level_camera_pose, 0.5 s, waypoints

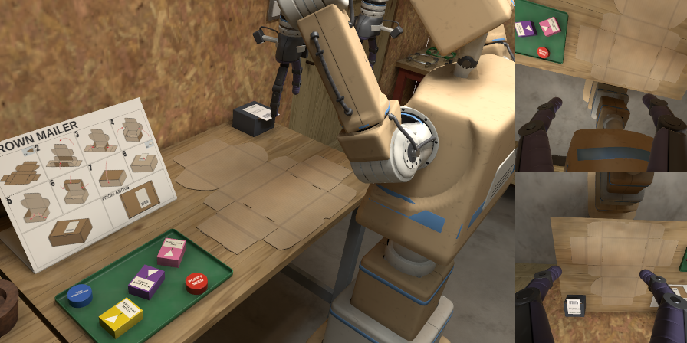R 295 413 1165, -3 100 1, -66 -1 -76, 107, tips 0 -62 146, 0 61 147. L 95 412 952, 1 100 3, 41 -4 91, 112, tips 0 66 148, 0 -63 149. Base. Camera 1603, 4 54 84, 100 -8 0
R574603541497600501434499424107t500500500i500500500 L524603488501600503541496591112t500500500i500500500 B500500500

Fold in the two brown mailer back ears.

R549621561486599505436494423075t500513500i500478500 L516618495500599513473487595075t500480500i500530499 B500501500
